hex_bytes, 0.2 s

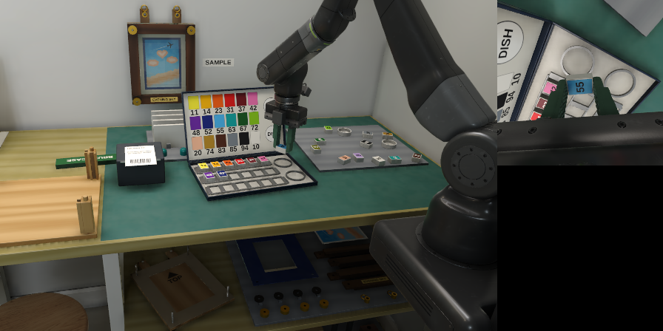R 126 512 1167, 1 100 0, 80 0 -60, 33. Base. Camera 1382, 2 45 89, 100 -5 0

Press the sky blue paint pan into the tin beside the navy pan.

55874B82F8067FAA69FFF800800800
